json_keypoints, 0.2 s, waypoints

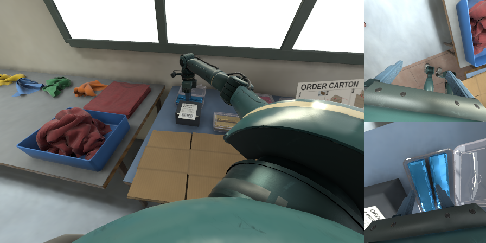R 536 -524 45, -5 -3 -100, 57 -82 0, 52. L 469 276 236, 0 0 -100, 0 -100 0, 110. Base. Head -43 43. Camera 90 -57 466, 53 -50 -68, -68 -73 0
{"right": {"points": [541.9, -519.7, 165.3, 515.7, -494.5, 45.5, 556.6, -553.2, 45.5]}, "left": {"points": [468.9, 275.6, 355.9, 468.9, 210.6, 235.9, 468.9, 340.6, 235.9]}, "base": [0.0, 0.0, 0.000], "head": [-0.751, 0.750]}

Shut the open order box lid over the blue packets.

{"right": {"points": [542.1, -519.5, 175.2, 515.7, -494.5, 55.4, 556.6, -553.2, 55.5]}}
